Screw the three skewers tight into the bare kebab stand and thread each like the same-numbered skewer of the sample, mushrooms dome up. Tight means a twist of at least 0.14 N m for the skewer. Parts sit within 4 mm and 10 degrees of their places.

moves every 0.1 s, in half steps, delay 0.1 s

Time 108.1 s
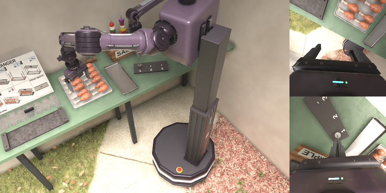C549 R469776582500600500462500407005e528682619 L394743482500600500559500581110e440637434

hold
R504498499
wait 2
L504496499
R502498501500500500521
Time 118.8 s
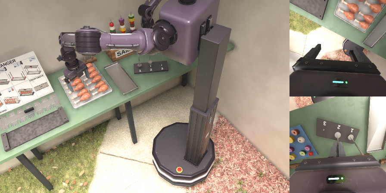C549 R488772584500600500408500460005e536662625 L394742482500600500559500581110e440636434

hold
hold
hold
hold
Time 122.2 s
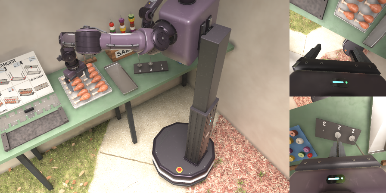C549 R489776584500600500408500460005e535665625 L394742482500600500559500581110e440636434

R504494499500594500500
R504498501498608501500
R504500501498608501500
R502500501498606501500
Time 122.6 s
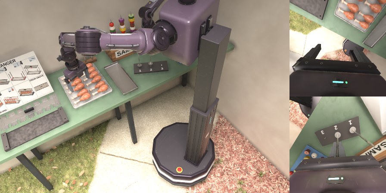C549 R489775584500600500403500525005e538669626 L394742482500600500559500581110e440636434

R502500499500608500500
R502498499500608500500e504518499
R504498499500608500500
R504498499500608500500
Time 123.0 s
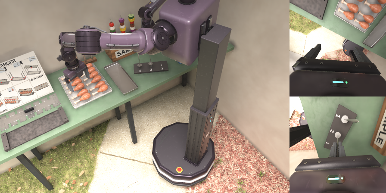C549 R489775584500600500453500589005e540674626 L394742482500600500559500580110e440636434

R504500501500608500500
R502498501500608500500
R502498499500608500500
R504500499500608500500e504514499
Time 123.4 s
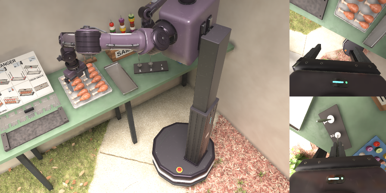C549 R489775584500600500534500594005e543679627 L394742482500600500559500581110e440636434

R504500499500608500500e496496499
R502498501500608500500
R502496501500608500500e500502500
R502496501500608500500e494492500
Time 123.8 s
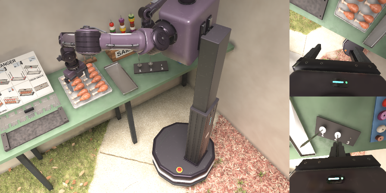C549 R489776584500600500593500538005e543680626 L394742482500600500559500581110e440636434

R502496501500608500500
R502496501500608500500e499506498
R504496501500608500500e494492500
R504496501500608500500
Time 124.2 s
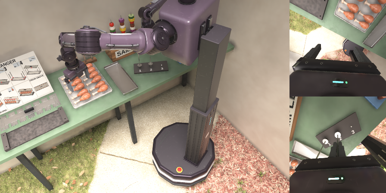C549 R489776584500600500590500457005e544681626 L394742482500600500559500581110e440636434

R504496501500608500500e495500497
R504496501500608500500e493496498
R504496501500608500500
R504496501500608500500e496496499
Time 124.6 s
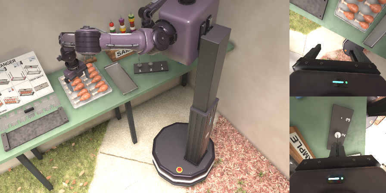C549 R489776584500600500529500404005e543680627 L394742482500600500559500581110e440636434

R504496501500600500500
R504496501500562500500e496498499
R504496501500522500500
hold
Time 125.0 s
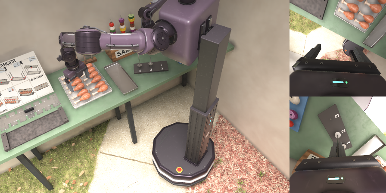C549 R489776584500600500471500404005e543680627 L394742482500600500559500581110e440636434

hold
R504498501 L504496501
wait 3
L504494499
hold
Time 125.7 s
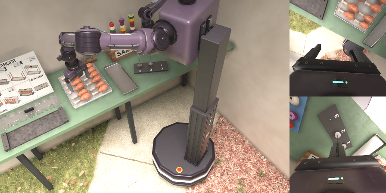C549 R489776584500600500470500404005e543680627 L394742482500600500559500581110e440636434

hold
hold
R504498501500500500510
R504498501500500500509
hold
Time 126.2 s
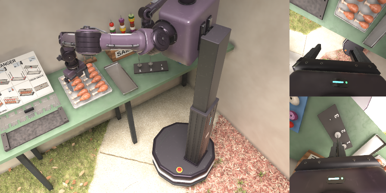C549 R489776584500600500471500404005e543680627 L394742482500600500559500581110e441636434

hold
R502500499
R502498499500472500500
R502498499500426500500
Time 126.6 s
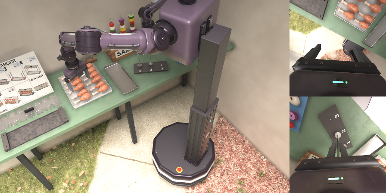C549 R489776584500600500473500404014e543680627 L394742482500600500559500581110e441636434

R502498499500400500500
R504500499500392500500e487480499
R504498499500392500500
R504498499500392500500e485476498
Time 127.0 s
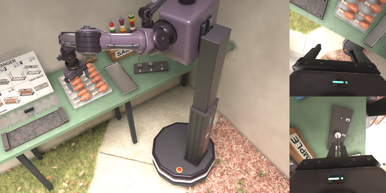C549 R489776584500600500547500412014e542677627 L394742482500600500559500581110e441636434

R504498501500392500500
R502498501500392500500
R502500499498392501500e487476497
R502500499498392501500
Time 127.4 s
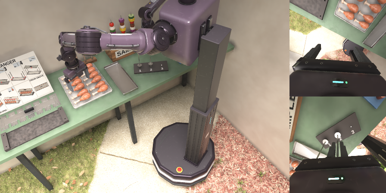C549 R489776584500600500597500475014e539672626 L394742482500600500559500581110e441636434

R502498501501392502500
R504498501501392502500e486474493
R504498499500392500500
R502498499500392500500
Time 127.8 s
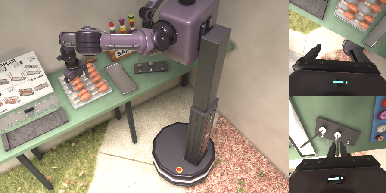C549 R489776584500600500584500555014e536667625 L394742482500600500559500580110e441637434

R502498501500392500500
R504500501500392500500e493494498
R504500499499392502500
R502500501498392501500e498502499
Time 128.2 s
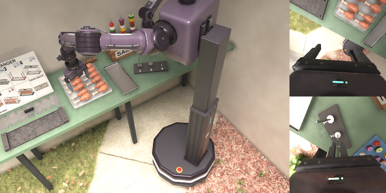C549 R489776584500600500515500599014e534663624 L394742482500600500559500581110e441636434

R502498501500392500500
R504498501500392500500e498504501
R504498499501392502500
R504500499500392500500e498506499
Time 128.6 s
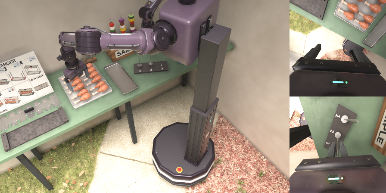C549 R489776584500600500437500578014e534662624 L394742482500600500559500580110e441636434

R502498501500392500500
R504498501500392500500e501504502
R502498501500392500500
R504502501500392500500
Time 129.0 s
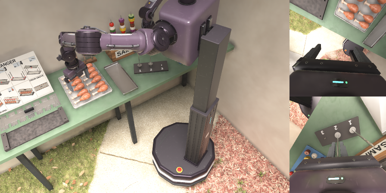C549 R489775584500600500400500506014e534662624 L394742482500600500559500581110e441636434

R502500499500420500500
R502498499500466500500
hold
R504498501498500501486
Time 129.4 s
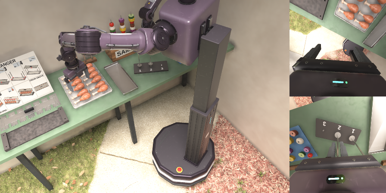C549 R489776584500600500408500460014e532659623 L394742482500600500559500581110e440636434

hold
hold
R502500499
hold
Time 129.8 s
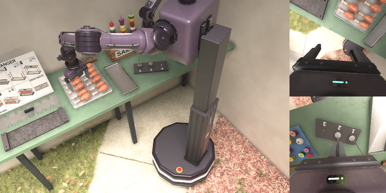C549 R489776584500600499408500460005e533659623 L394742482500600500559500581110e440636434

R504500499
hold
R504500499500530500500
R504500499500574500500
R504500499500600500500
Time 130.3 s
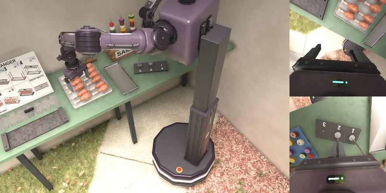C549 R489776584500600500405500469005e533660623 L394742482500600500559500581110e440636434

R504500499500608500500
R504500499500608500500
R504500499500608500500
R502500499500608500500
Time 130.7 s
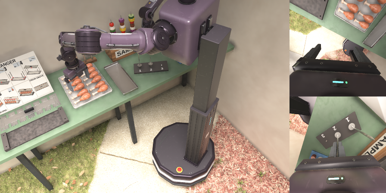C549 R489776584500600500411500547005e536666625 L394742482500600500559500580110e440636434

R502500499500608500500e507520502
R502500499500608500500
R502500499500608500500
R502500499500608500500
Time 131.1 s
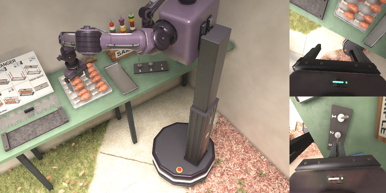C549 R489776584500600500475500597005e539671626 L394742482500600500559500581110e441636434

R502500501500608500500
R502500501500608500500e506518500
R502500501500610500500
R502500501500608500500
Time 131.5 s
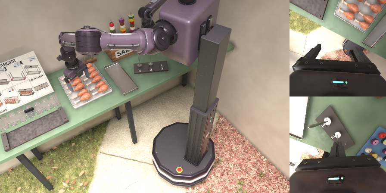C549 R489776584500600500555500584005e541676627 L394742482500600500559500581110e441636434

R502500501500608500500
R502500501500608500500e503516497
R502500501500608500500e496496499
R502500501500610500500
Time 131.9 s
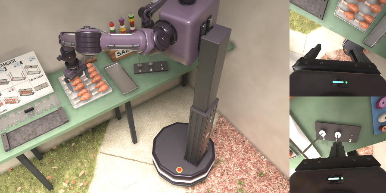C549 R489776584500600500599500516005e543681627 L394742482500600500559500581110e441636434

R504500501500610500500e499506498
R504500501500608500500e493496498
R504500501500608500500
R504500501500608500500e499508498
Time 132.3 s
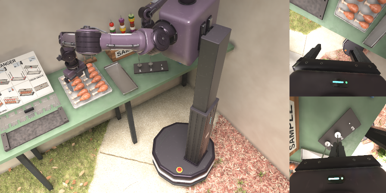C549 R489776584500600500578500437005e543680627 L394742482500600500559500581110e440636434

R504500501500608500500e491492498
R504500501500608500500
R504500501500608500500
R504500501500580500500
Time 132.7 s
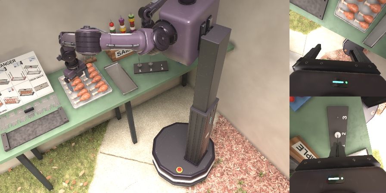C549 R489776584500600500506500400005e543681627 L394742482500600500559500580110e441636434

R504500501500534500500
hold
hold
R504500501500500500510
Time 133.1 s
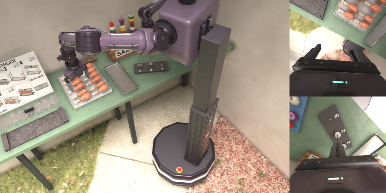C549 R489776584500600500470500404005e544683626 L394742482500600500559500581110e441636434

R504500501500500500509
hold
hold
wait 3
R501498498500472500500e484472502
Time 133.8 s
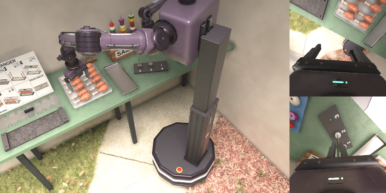C549 R489776584500600500470500404014e545683626 L394742482500600500559500581110e441636434

R501498498500426500500e478460502
R500498500500400500500
R502500499500392500500e487478499
R504498501500392500500
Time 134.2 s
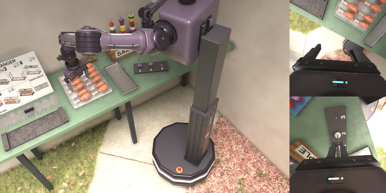C549 R489776584500600500517500401014e542678626 L394742482500600500559500580110e441636434

R504498501500392500500
R502500501498392501500
R504500501500392500500
R502498499501392502500
